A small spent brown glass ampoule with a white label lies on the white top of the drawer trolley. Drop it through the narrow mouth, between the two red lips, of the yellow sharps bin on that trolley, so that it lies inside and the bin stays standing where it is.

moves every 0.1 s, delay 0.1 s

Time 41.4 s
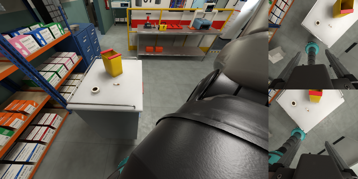C549 R512510347500600500574500567080e557472302 L447508311501600500573499568080e451474249

hold
R500502500 L500502500e500502500
R500509500e500509500 L500509500e500509500
R500517500e500517500 L500517500e500517500
R500523500e501522500 L500523500e499520498
R500527500e503523501 L500527500e497519496
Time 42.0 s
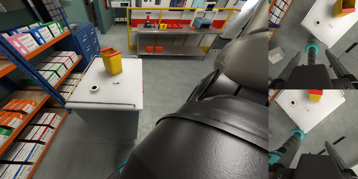C549 R512510347500600500574500567080e557471302 L447509311501600500573499568080e451473249

R500525500e502522501 L500524500e498519497
R500520500e500520500 L500520500e500520499
R500519500e499520500 L500519500e501520500
R500519500e499520500 L500520500e501520500
R500516500e498519499 L500516500e502522502
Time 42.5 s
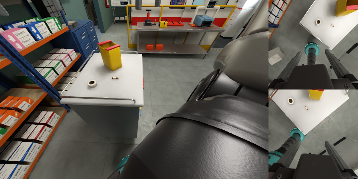C549 R512512347500600500574500568080e558472302 L447510311501600500573499568080e450473248

R500508500e497513499 L500508500e503518504
hold
L500500500
hold
hold
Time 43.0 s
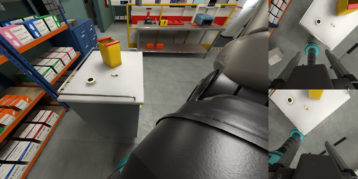C549 R512510347500600500574500568080e557472302 L447508311501600500573499568080e451474249

R493511504500498501500
R485521507501495501500
R477532511501492502500
R471538513501490503500e495516521
R469542514502488504500e494519523
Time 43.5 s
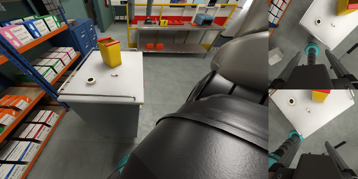C549 R504520350498600501567500574080e556474306 L447508311501600500573499568080e451474249

R469543515502486505495
R469543514502484505500
R470543514502484505486
R470543514503484505500
R471544513503484505483
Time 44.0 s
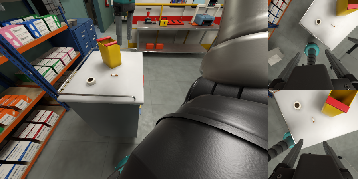C549 R489542357491600502547502588066e550484317 L447508311501600500573499568080e451474249

R472545512502485505500
R473545512502485505483
R475547512503486505500
R476548511502487504500
R480547508502489504500
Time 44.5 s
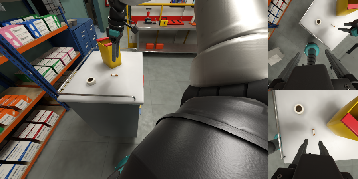C549 R473569364481598502517501599036e540494326 L447508311501600500573499568080e451474249

R485546506502492503500
R491537504501496502500
R496525502
R499512501
R500504501
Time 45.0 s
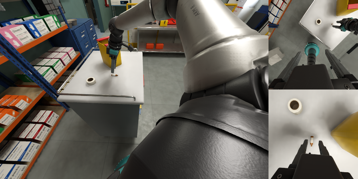C549 R467589367477597501507500600036e533505331 L447508311501600500573499568080e451474249

hold
hold
R500508497500499500500
R500515495500498500500
R500517496500498500500
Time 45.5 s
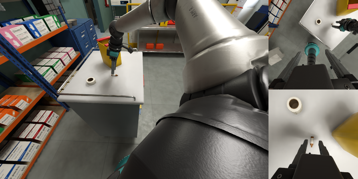C549 R467590366477597501506500600036e532506331 L447508311501600500573499568080e451474249

R499514498
R499511499
R500507500500500500473
R500504500
R500503500
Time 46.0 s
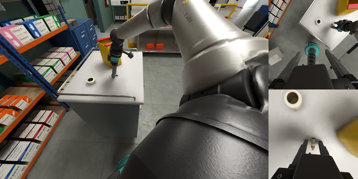C549 R467597365477597501505500600036e531509332 L447508311501600500573499568080e451474249

hold
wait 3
R500500500500500500497
hold
hold
R500489501
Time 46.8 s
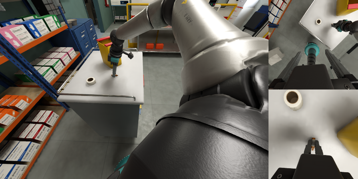C549 R467598365477597501505500600011e531509332 L447508311501600500573499568080e451474249

R500477501
R500464500501500500500
R500456501503500501500
R499451504505500503500e512475490
R498450508507501504500
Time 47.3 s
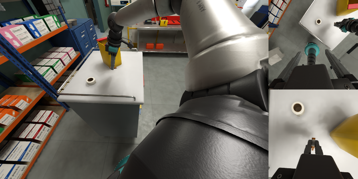C549 R467581366476597504505497600011e535503330 L447508311501600500573499568080e451474249

R496451512509501505500
R494454518510501506500
R492459527510501506500
R490464535511501506500
R488474542511501506500
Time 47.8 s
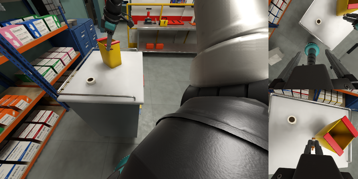C549 R463556376466592521508480598011e539493325 L447508311501600500573499568080e451474249

R487483547510501506500
R486492549509501506500
R487497547509501505500
R490500538507501504500
R493501526504501503500
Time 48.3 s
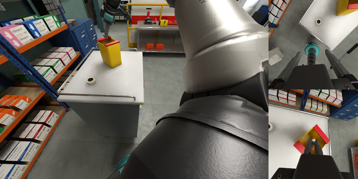C549 R457549401458583537512465593011e529498328 L447508311501600500573499568080e451474249

R496501514
hold
R500500501501500500500
R500500500
hold
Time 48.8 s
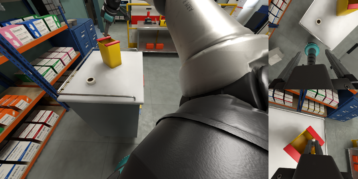C549 R455550406457581539513462592011e523503329 L447508311501600500573499568080e451474249

R500501500
R500507500
R501514499
R501518499
R501517500
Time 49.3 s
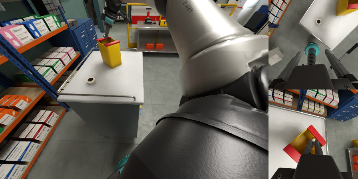C549 R455554406457581540513462592011e524503330 L447508311501600500573499568080e451474249

R500512500
R500506500500500500519
R500502500
hold
hold
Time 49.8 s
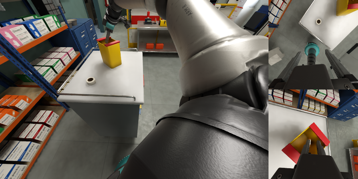C549 R455558406457581540513462592021e525505330 L447508311501600500573499568080e451474249

hold
hold
hold
R500483499
R502465497500500500540
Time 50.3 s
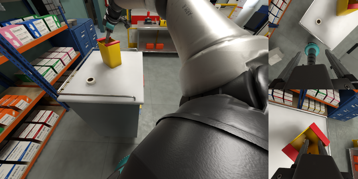C549 R455558406457581540513462592030e525505330 L447508311501600500573499568080e451474249

R504454491500500500540
R507454486500500500540
R509462484500500500536
R509473484
R505486490
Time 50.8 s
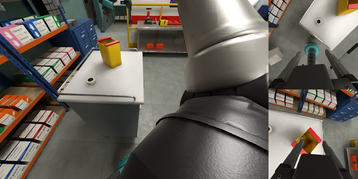C549 R459535400456581540514462591067e529495327 L447508311501600500573499568080e451474249

hold
hold
hold
hold
hold
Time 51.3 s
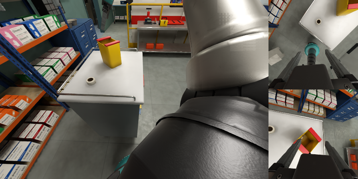C549 R459533398457581540514462592080e532493326 L447508311501600500573499568080e451474249

R500500500
hold
hold
hold
hold
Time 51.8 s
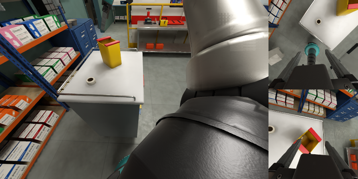C549 R459533398456581540514462592080e532493326 L447508311501600500573499568080e451474249

hold
hold
hold
hold
hold
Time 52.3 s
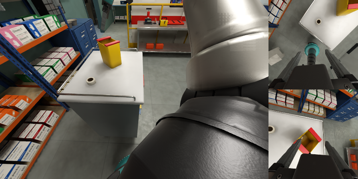C549 R459533398456581540514462592080e532493326 L447508311501600500573499568080e451474249

done
